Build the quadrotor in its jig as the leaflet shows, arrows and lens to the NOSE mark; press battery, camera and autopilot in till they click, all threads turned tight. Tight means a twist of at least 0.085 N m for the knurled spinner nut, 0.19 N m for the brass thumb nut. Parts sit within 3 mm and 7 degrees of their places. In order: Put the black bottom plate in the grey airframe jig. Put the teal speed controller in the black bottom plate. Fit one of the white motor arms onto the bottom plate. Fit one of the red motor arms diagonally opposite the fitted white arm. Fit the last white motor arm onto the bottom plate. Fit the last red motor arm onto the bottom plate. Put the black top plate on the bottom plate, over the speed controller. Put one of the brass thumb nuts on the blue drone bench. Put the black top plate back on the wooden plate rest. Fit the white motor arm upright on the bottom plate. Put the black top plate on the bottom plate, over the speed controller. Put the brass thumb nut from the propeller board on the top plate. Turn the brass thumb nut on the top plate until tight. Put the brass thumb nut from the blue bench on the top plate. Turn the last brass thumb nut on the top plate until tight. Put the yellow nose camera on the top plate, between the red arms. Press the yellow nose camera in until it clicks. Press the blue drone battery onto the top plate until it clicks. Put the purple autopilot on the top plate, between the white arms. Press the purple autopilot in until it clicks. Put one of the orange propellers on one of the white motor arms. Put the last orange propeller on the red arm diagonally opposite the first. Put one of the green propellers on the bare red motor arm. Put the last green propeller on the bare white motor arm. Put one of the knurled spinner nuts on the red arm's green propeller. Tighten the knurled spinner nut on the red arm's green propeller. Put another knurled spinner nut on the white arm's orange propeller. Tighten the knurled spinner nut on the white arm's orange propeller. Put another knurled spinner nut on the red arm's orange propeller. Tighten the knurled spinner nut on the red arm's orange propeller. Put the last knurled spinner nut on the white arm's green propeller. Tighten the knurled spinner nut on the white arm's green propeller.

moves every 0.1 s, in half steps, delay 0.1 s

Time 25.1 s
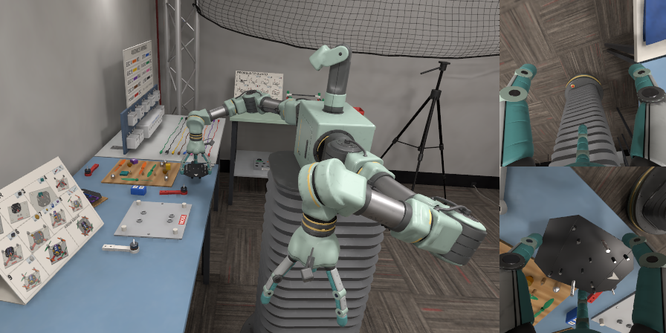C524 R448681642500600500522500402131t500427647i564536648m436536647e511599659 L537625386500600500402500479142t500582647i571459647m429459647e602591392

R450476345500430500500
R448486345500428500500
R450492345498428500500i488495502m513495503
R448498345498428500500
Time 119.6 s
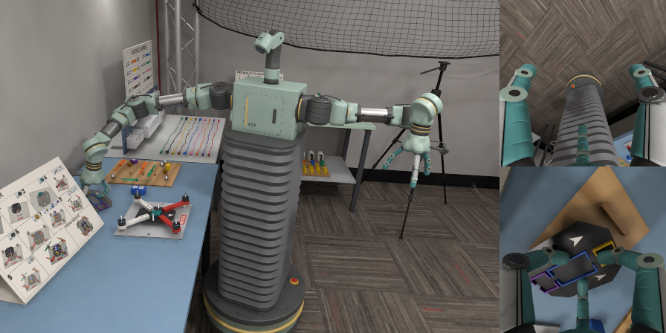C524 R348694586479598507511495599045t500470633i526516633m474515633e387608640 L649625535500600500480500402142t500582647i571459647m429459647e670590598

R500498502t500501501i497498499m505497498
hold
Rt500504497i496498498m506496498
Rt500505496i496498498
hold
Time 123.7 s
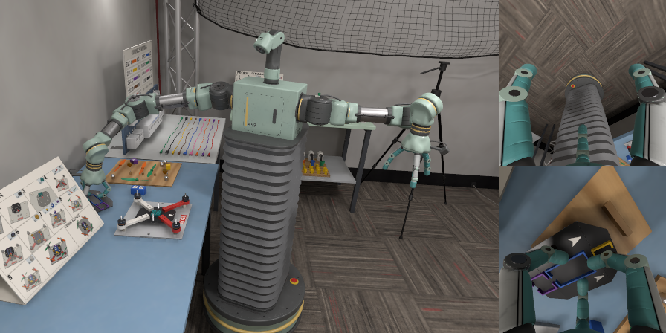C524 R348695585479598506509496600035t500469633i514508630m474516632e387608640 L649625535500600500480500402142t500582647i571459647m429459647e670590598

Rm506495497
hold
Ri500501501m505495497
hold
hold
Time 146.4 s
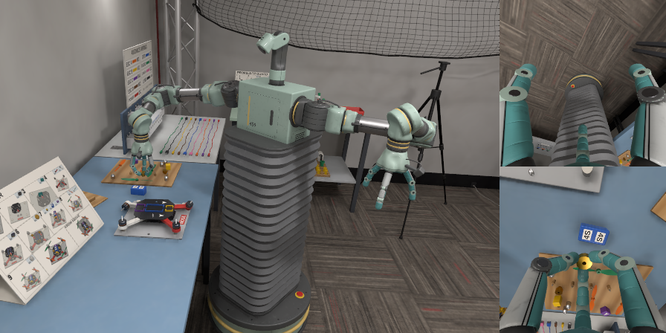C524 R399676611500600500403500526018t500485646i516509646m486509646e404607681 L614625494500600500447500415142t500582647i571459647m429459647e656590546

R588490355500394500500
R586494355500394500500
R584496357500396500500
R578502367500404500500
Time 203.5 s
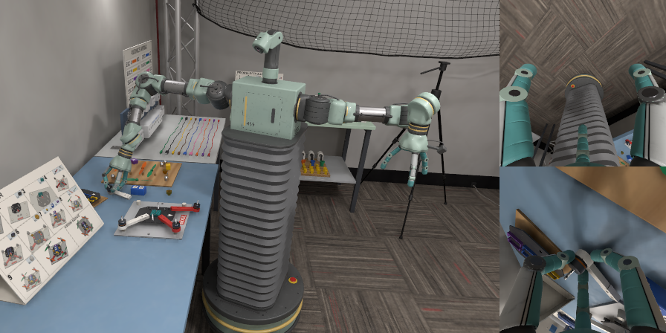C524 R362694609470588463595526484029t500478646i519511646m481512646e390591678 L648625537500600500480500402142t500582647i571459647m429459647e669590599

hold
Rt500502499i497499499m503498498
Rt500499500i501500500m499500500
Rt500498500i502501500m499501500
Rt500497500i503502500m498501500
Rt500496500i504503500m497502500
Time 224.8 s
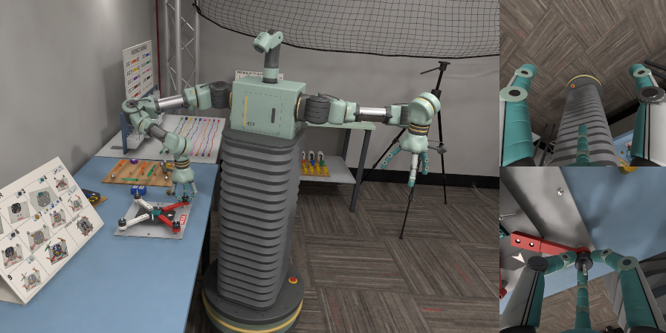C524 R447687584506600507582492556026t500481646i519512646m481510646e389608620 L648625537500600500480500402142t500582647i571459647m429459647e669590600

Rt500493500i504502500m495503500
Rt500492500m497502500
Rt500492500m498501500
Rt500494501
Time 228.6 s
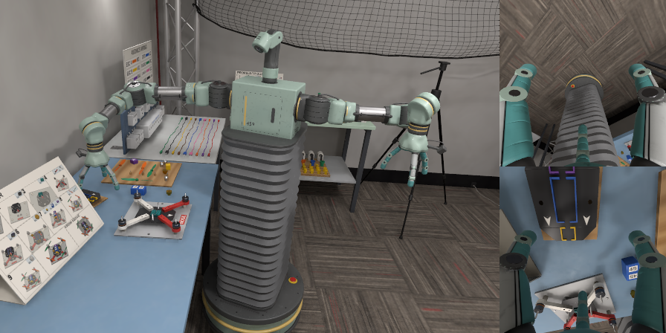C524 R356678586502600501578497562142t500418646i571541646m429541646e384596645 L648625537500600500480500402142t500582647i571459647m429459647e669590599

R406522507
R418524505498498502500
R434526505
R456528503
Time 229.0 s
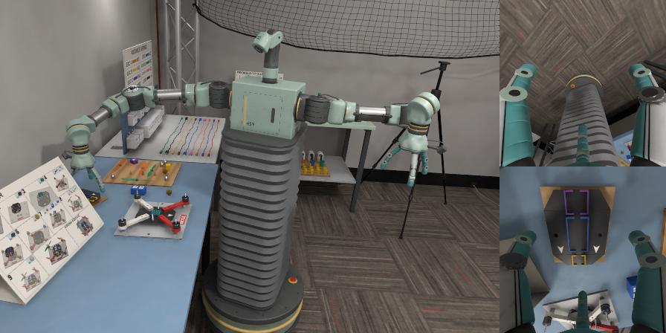C524 R342682587502600500578498563142t500418646i571541646m429541646e385600637 L648625537500600500480500402142t500582647i571459647m429459647e669590600

R474528504
R488524502
R496516502
hold
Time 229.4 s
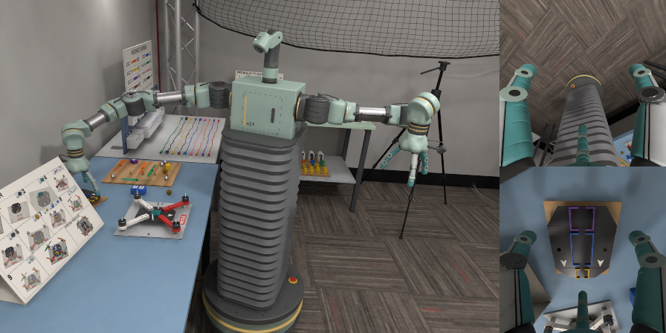C524 R338686587502600500577499563142t500418646i571541646m429541646e386603633 L648625537500600500480500402142t500582647i571459647m429459647e669590600

hold
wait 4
R502496502
R504496502
hold
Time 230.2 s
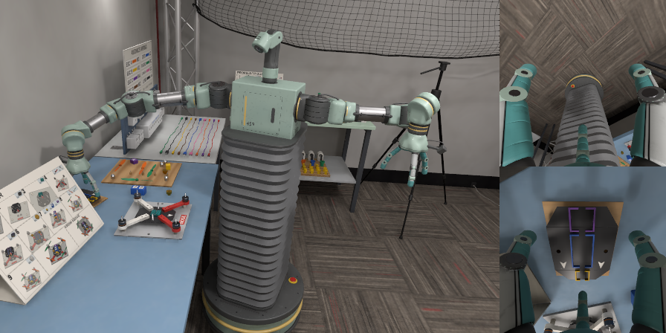C524 R339686587501600500577499563142t500418646i571541646m429541646e386603633 L648625537500600500480500402142t500582647i571459647m429459647e669590600

hold
hold
R502510500500500502500
R502522500
R502534500500500504500
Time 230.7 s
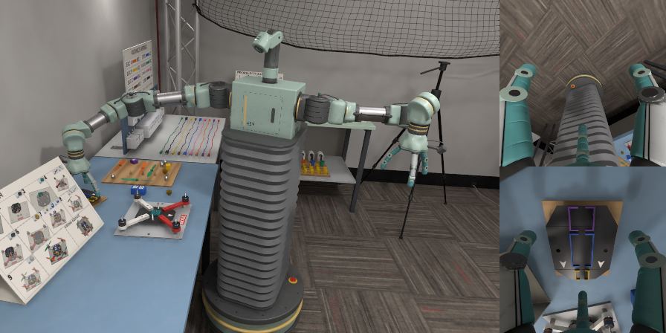C524 R339687587501600500577499563142t500418646i571541646m429541646e386604633 L648625537500600500480500402142t500582647i571459647m429459647e669590600

R502538500
R502530500
R502520500
R502508502
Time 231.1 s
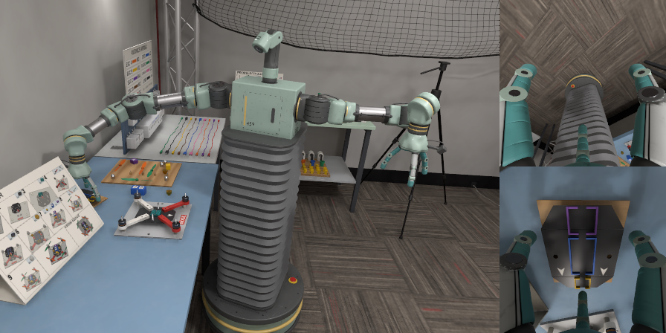C524 R339693587499600500577500563142t500418646i571541646m429541646e387607631 L648625537500600500480500402142t500582647i571459647m429459647e669590600

hold
hold
Rt500505500i496498500m504498500
Rt500506500i495497500m505497500
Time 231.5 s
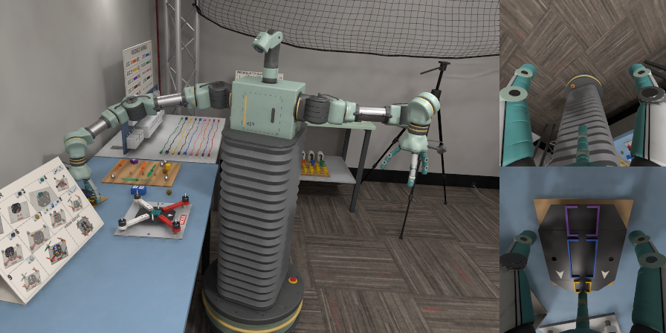C524 R339694587499600500577501563142t500421646i568540647m432540647e387607631 L648625537500600500480500402142t500582647i571459647m429459647e669590600

Rt500506500
Rt500504500i496498500m504498500
Rt500503500i496497500m504498500
Rt500500501i496497500m504498500
Rt500501501i496498501m504498501
Rt500506502i492495503m508495503
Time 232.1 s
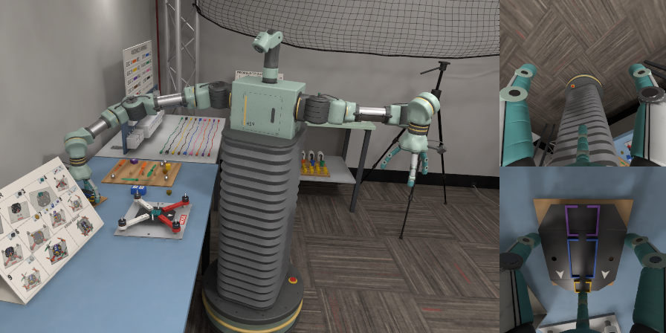C524 R339694587499600500577501563133t500424646i564537646m436537646e387607631 L648625537500600500480500402142t500582647i571459647m429459647e669590600

Rt500509502i491495503m509495503
Rt500510502i489494502m510494502
hold
Ri490493502
hold
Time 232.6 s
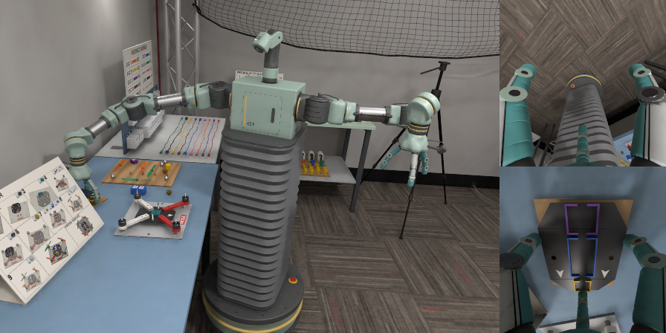C524 R339694587499600500577501563130t500426647i563536647m438536647e387607631 L648625537500600500480500402142t500582647i571459647m429459647e669590600

Ri491492502
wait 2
R500484502
R504470500
R520454494500498500500i490492502m508494501
R544444489500494500500
R572442479500492500500
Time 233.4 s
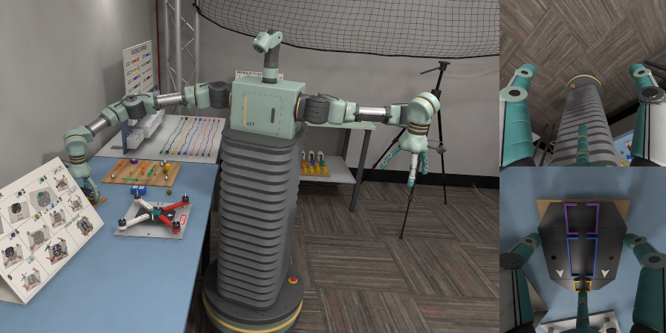C524 R340690586499600500577501564130t500426647i563536647m438535647e386603635 L647624537500600500480500402142t500582647i571459647m429459647e669590600

R596444471500490500500
R614452465500488498500e496462536
R622458461500486498500
R624466461500486498500
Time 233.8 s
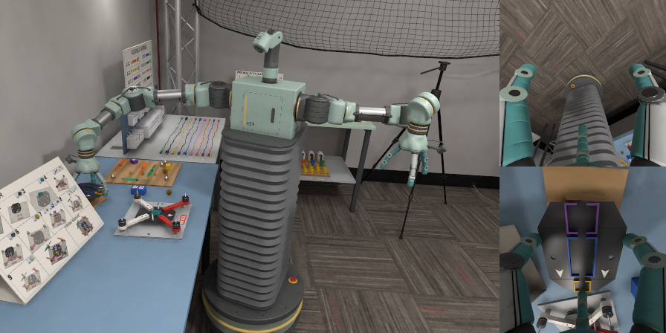C524 R354682582499600500574501568130t500425647i563536647m438535647e385597641 L648624537500600500480500402142t500582647i571459647m429459647e669590600

R626470461500486498500
R626474461500488500500t500508501i491491502m507495502
R628476461500486500500
R628480461500486500500
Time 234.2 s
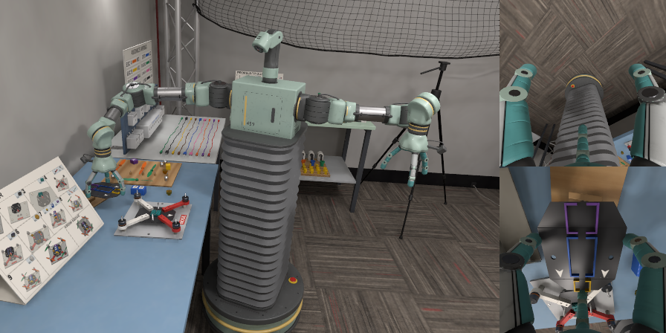C524 R374677575499600500568501573130t500425647i563536647m438535647e384595641 L648625537500600500480500402142t500582647i571459647m429459647e669590600

R628484461500486498500
R626488461500486498500
R626492459500486498500e507500438
R626496461500486498500e509502434
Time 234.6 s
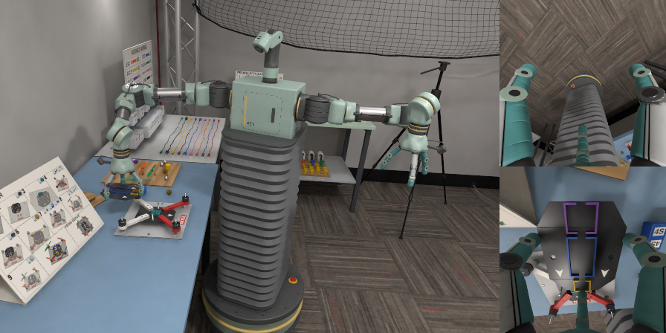C524 R394675569499600500563500578130t500425646i564535647m438534647e385596635 L648625537500600500480500402142t500582647i571459647m429459647e669590600

R626502461500486500500e513502422
R624512463500488500500
R618524465500488500500
R592536473500490498500
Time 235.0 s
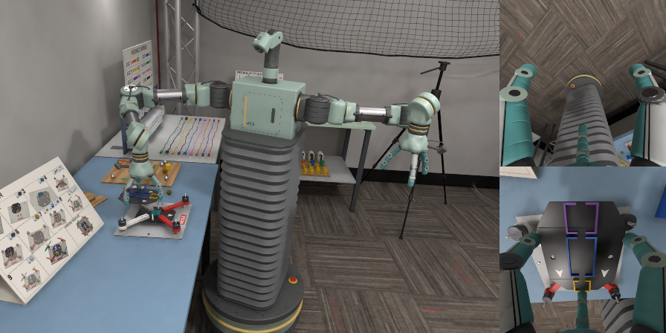C524 R411676564499600500558500582130t500425646i564535647m438534647e386596626 L648625537500600500480500402142t500582647i571459647m429459647e669590600

R564546483
R534538490498496498500
R516526498
hold
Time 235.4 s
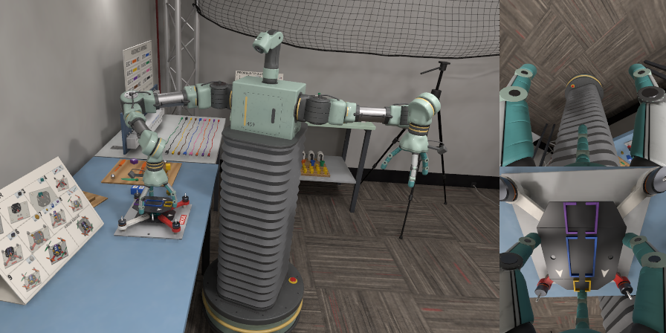C524 R423683559500600500554500584130t500425646i564535647m438534647e389601617 L648625537500600500480500402142t500582647i571459647m429459647e669590600

R500504502t501509502m506495501
hold
hold
hold
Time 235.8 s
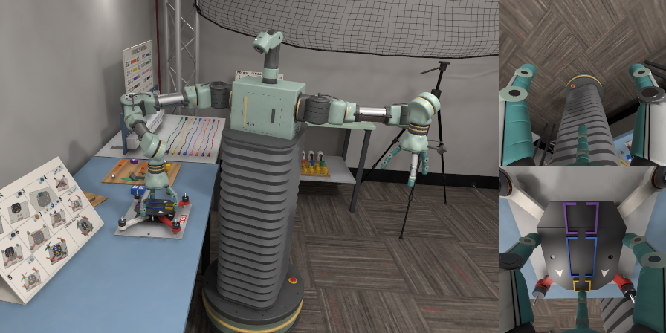C524 R424684559500600500554500584130t500425647i563535647m438534647e389601616 L648625537500600500480500402142t500582647i571459647m429459647e669590600

hold
hold
hold
R498496504
hold
Rt501509502i490491502m505496501
R498498502
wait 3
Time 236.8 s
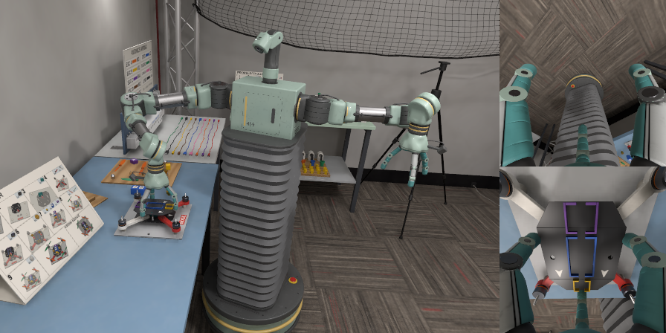C524 R423684559500600500554500584130t500425646i563535647m438534647e389601617 L648625537500600500480500402142t500582647i571459647m429459647e669590600

R500500504
R502502506
R502506506
R502508504
R500510504
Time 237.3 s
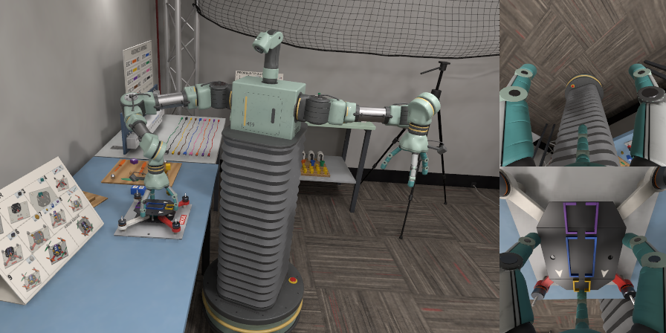C524 R424685560500600499554500584130t500424646i563535647m438534647e389602617 L648625537500600500480500402142t500582647i571459647m429459647e669590600

R500510502
R500510502
R500510502
R500510502
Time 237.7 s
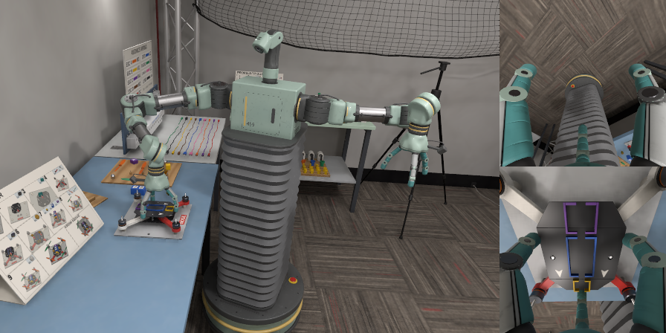C524 R424687560500600500554500584130t500424646i563535647m438534647e390603616 L648625537500600500480500402142t500582647i571459647m429459647e669590600

R500510502
R500512502
R500512502
hold
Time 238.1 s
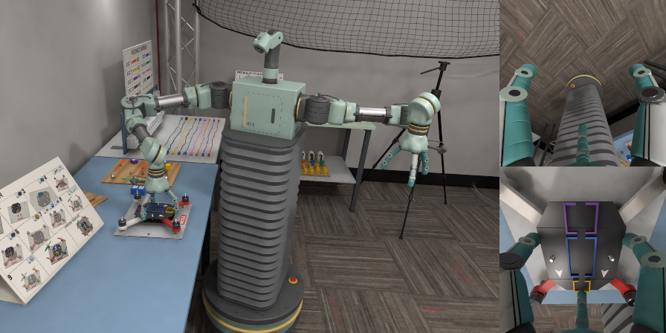C524 R424689560500600500554500584130t500424646i563535647m438534647e390604616 L648625537500600500480500402142t500582647i571459647m429459647e669590600

R500504504
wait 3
Rt501507502i493494502m503497501
R498498502t500502501i498498501m501499501
Rt500499500i501500500m499501500
Rt500498500i502501500m498501500
R498494502t500497500i503502500m497502500
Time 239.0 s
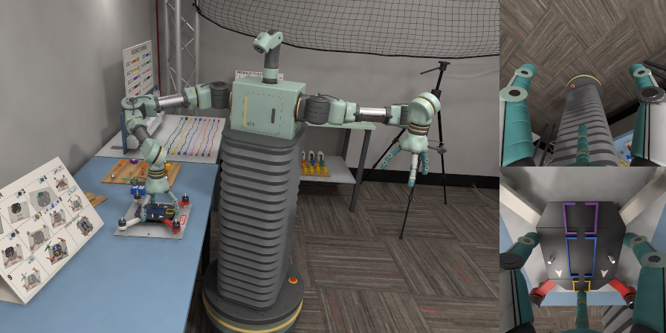C524 R424690560500600500553500585133t500422646i564535647m437535647e390604616 L648625537500600500480500402142t500582647i571459647m429459647e669590600

R500490502t500496500i504502500m496502500
R500486502t500496500i505504500m494505500
R500482502
R500482502
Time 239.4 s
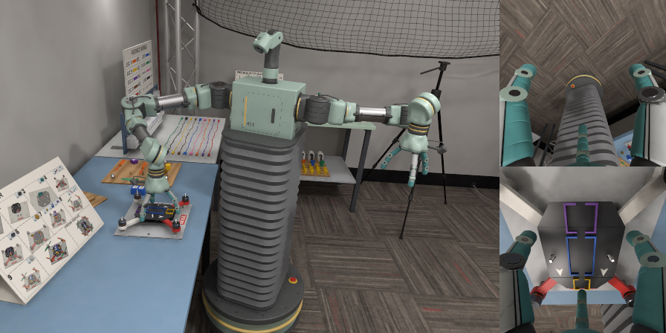C524 R424688560500600500554500584142t500418646i570539646m430539647e390604616 L648625537500600500480500402142t500582647i571459647m429459647e669590600

R500480502t500501500i500501500
R500476502i500501500m500501500
R498474502t500506500i496498500m504499500
R498472502t500513500i489494500m510495500
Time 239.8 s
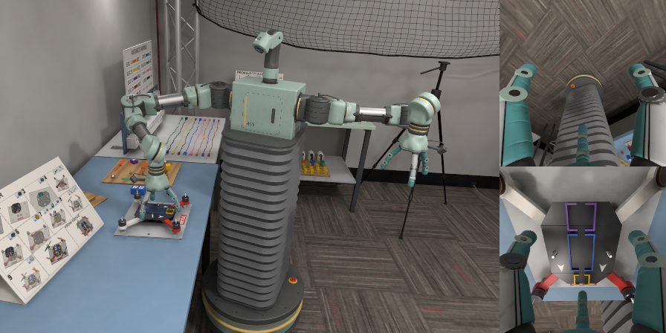C524 R424685560500600499554501584142t500418646i571541646m429541647e390603617 L648625537500600500480500402142t500582647i571459647m429459647e669590600

R496474500t500512500m510494500
R494476496500498500500t500510500i490495499m509495499
R490476492t500506500i490495500m509495499
R484478488500496500500t500505500i490494500m509494500
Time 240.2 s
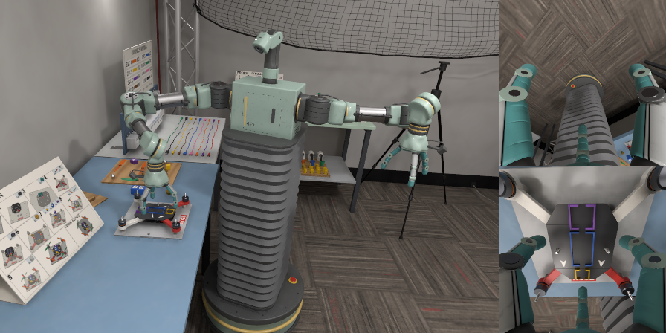C524 R423681559500600499553500585115t500434647i556533646m443533647e389600617 L648625537500600500480500402142t500582647i571459647m429459647e669590600

R480478484500494500500t500504500i489493500m510494500
R474478480500492500500t500506500i490494500m511494500
R470478476500492500500t500507500i490494500m510494500
R466480472500492500500t500509500i489494500m510494500
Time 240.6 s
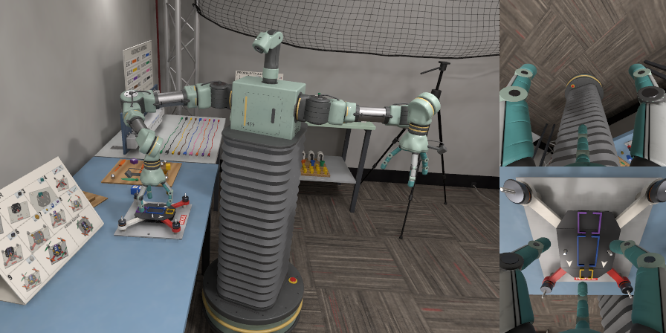C524 R420678556500600500550500587091t500441647i544525647m455526647e389598616 L648625537500600500480500402142t500582647i571459647m429459647e669590600

R464480470500490500500t500509500i490494500m510494500
R460482468500490500500t500509500i490494500m510494500
R458484468500488500500t500508500i490494500m510494500
R458486468500490500500t500511500i490494500m511494500
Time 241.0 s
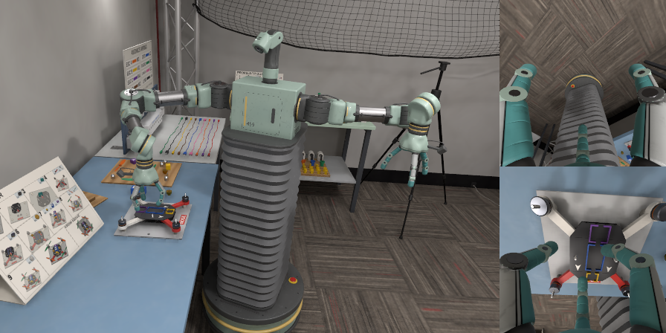C524 R415676551500600500546500589069t500451647i533519647m465520647e390597615 L648625537500600500480500402142t500582647i571459647m429459647e669590600

R458488466500488500500t500512500i496498500m510495500
R458490466500490500500t500512500i496498500m505498500
R458492466500488500500t500512500i497498500m503498500
R458494466500490500500t500502499i496498499m503498499
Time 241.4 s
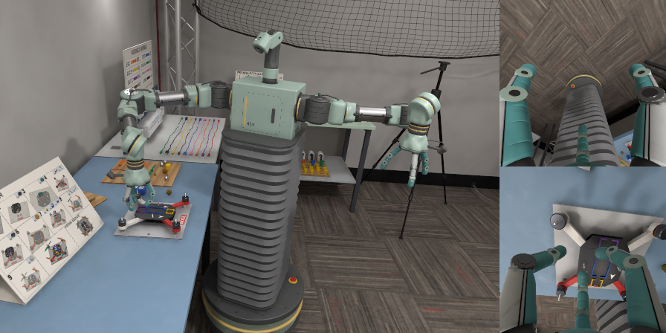C524 R408674545500600500540499592045t500467647i525515647m475515647e391596611 L648625537500600500480500402142t500582647i571459647m429459647e669590600

R460496466500488502500t500504498i491495497m508495497
R462498468498490502500t500501500i499500500m501500500
R464500470498490500500t500505499i497498499m503498499
R468504474498492500500t500507499i495497498m505497498
